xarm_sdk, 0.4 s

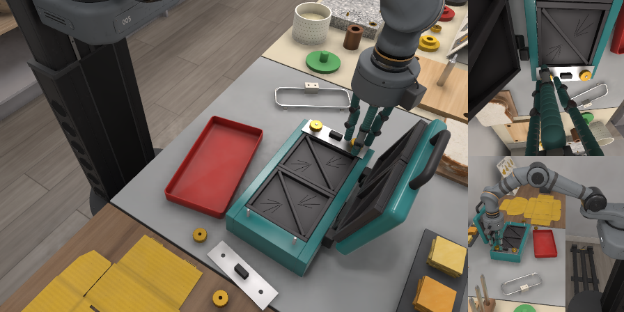R 689 65 89, 0 0 -100, -76 -66 0, 33. Base. Camera 748 -508 647, -35 54 -77, 84 55 1
arm.set_servo_cartesian([689.4, 64.7, 89.3, -179.9, 0.1, -49.0])
arm.set_gripper_position(221)
base.move(0.0, 0.0, 0.0)

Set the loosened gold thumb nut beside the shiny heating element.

arm.set_servo_cartesian([689.9, 64.3, 89.4, -180.0, 0.3, -102.2])
